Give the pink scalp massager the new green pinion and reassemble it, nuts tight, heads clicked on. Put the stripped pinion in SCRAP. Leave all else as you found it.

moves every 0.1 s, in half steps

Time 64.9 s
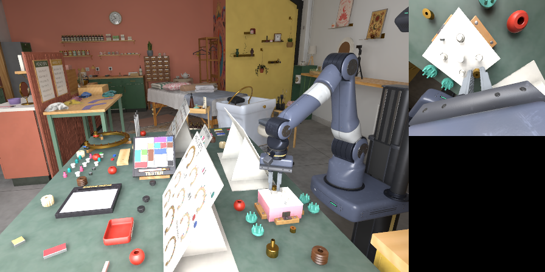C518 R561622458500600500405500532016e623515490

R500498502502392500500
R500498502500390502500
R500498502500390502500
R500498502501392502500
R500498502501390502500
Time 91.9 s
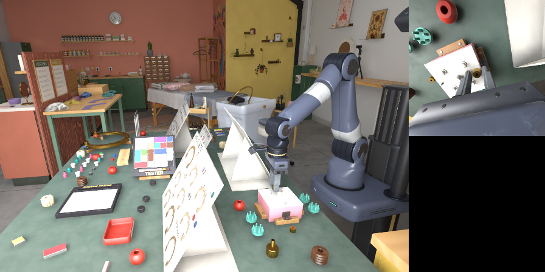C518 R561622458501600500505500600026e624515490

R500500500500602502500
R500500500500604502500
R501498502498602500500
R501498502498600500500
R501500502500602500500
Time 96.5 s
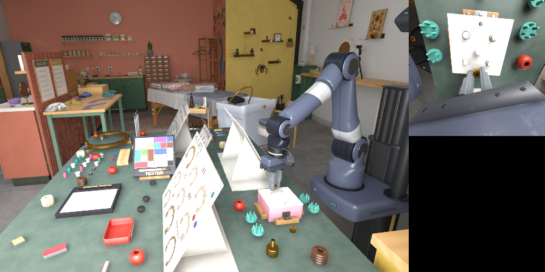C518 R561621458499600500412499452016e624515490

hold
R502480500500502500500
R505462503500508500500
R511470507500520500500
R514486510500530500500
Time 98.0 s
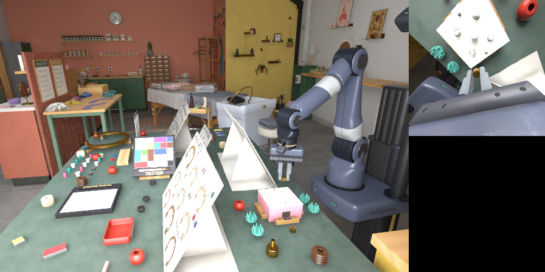C518 R571615463500600500404500527016e635511496

R518500509500536500500
R518500511500536500500
R518498511500536500500
R518498511500536500500
R516500510500536500500
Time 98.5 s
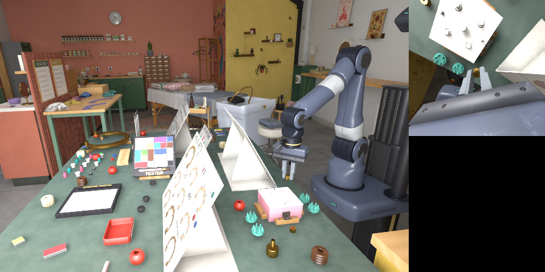C518 R576615466500600501419500559016e639510498

R516500510500534500500
R516498510500534500500
R518498511500536500500
R518500511498538500500
R518500509498536500500
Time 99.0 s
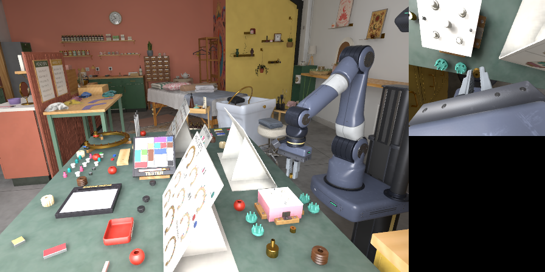C518 R581615468500600500443500582016e644510500

R518502509500536500500
R516504508500536500500
R518508511500536500500
R518516511500536500500
R515536508500532500500
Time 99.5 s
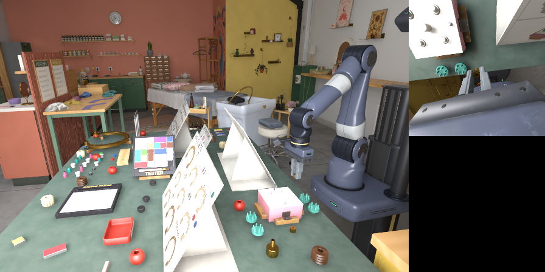C518 R585618471500600500475500597016e647509502

R511558507500526500500
R507572504500514500500
R501574502
R500558502
R500536502
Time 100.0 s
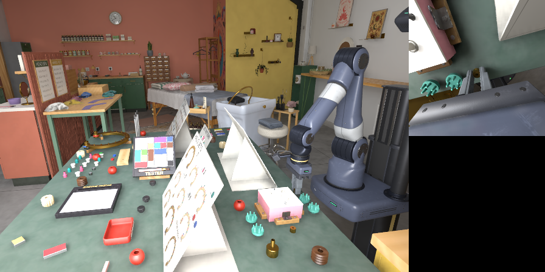C518 R587634472500600501487499599016e635511496

R502516500
hold
hold
R500504500500500500510
hold
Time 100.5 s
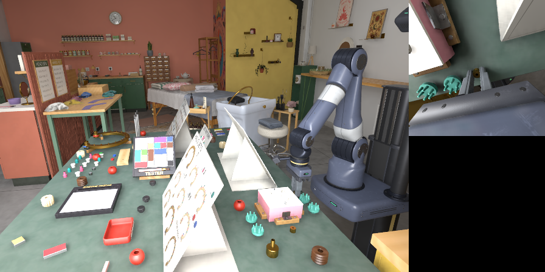C518 R587637472500600501487499599016e634512495

hold
hold
R502484500
R502452500
R498422500
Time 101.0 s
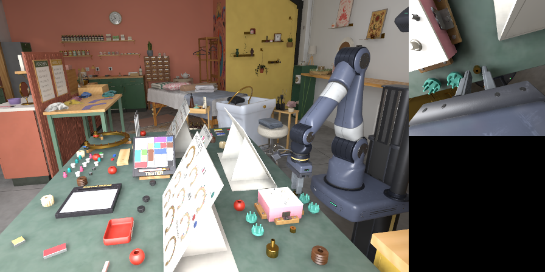C518 R587630471500600501487499599026e638511497

R493404496
R477418478
R451450450
R431478429
R426494424
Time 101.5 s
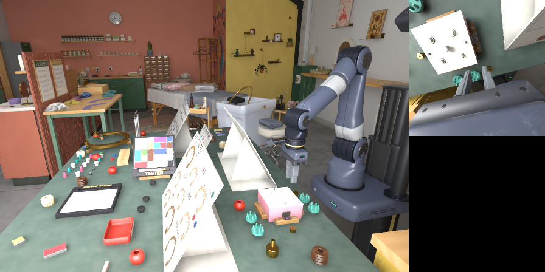C518 R575615459500600501487499599026e639510497

R428502426
R431510431498500500500
R449522450
R477536478
R497534497
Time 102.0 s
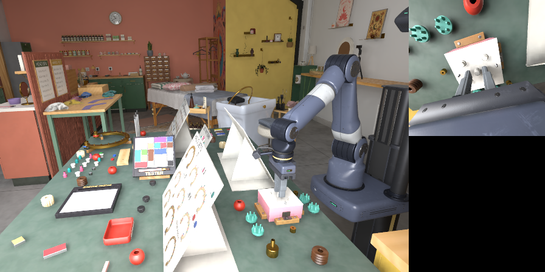C518 R562620446501600501487500599026e623517485

R501516502
hold
hold
R501498502500500500474
hold
hold
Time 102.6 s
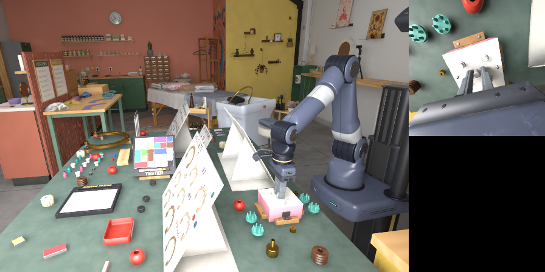C518 R562623446501600500487500599016e622517485

hold
hold
hold
R501496502
R501482502
R505466497
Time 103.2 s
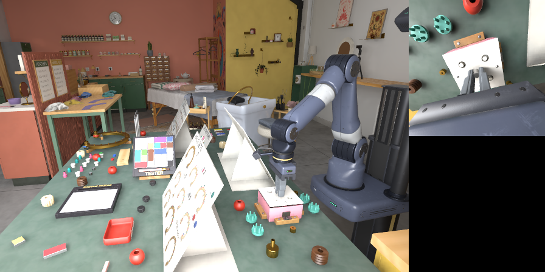C518 R562621446501600500487500599012e623517485

R522466479
R540474456
R555486440
R565496432
R567500430
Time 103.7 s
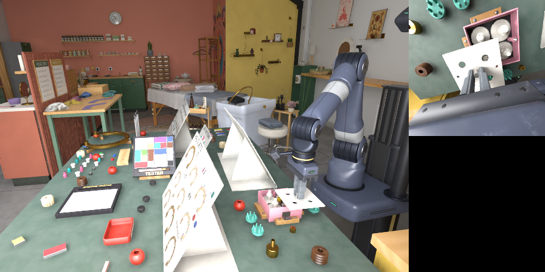C518 R576616432500600501487499599012e629515483

R568500428
R566500428
R562506433
R545536454
R525568475
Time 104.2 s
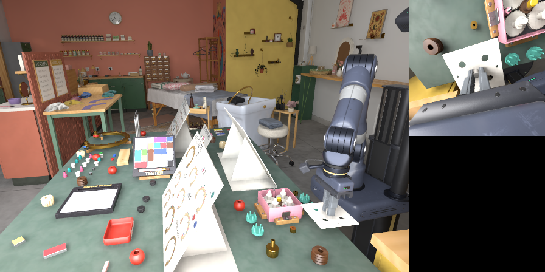C518 R591619416500600501487499599012e632517475

R511578490
R502566499
R500550502
R500532502
R499516504
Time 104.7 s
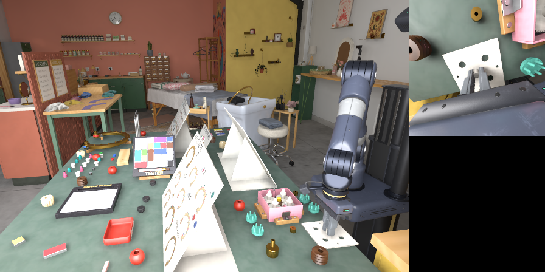C518 R592636414501600501487499599012e628521467

hold
hold
hold
R500502502500500500514
hold
hold
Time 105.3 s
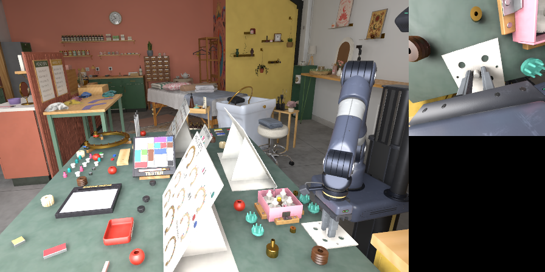C518 R592636414501600501487500599026e628522467

hold
R501484502
R501456502
R496428507
R490412514
